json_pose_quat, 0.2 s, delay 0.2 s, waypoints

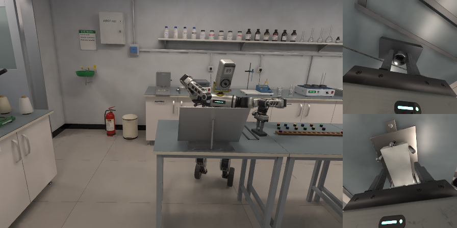R 421 -62 56, 0 0 -100, -93 -36 0, 75. L 373 357 40, 0 0 -100, -83 -55 0, 33. Base. Camera 2043 230 605, -90 -32 -29, -35 94 3
{"right": {"position": [0.421, -0.062, 0.056], "rotation": [0.001, -0.824, 0.567, 0.000], "gripper": 0.075}, "left": {"position": [0.373, 0.357, 0.040], "rotation": [0.000, -0.881, 0.473, -0.002], "gripper": 0.033}, "base": [0.000, 0.000, 0.000]}

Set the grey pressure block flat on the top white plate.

{"right": {"position": [0.425, -0.103, 0.096], "gripper": 0.079}, "left": {"position": [0.374, 0.325, 0.080], "rotation": [0.002, -0.854, 0.520, -0.002], "gripper": 0.020}, "base": [0.000, 0.000, -0.001]}
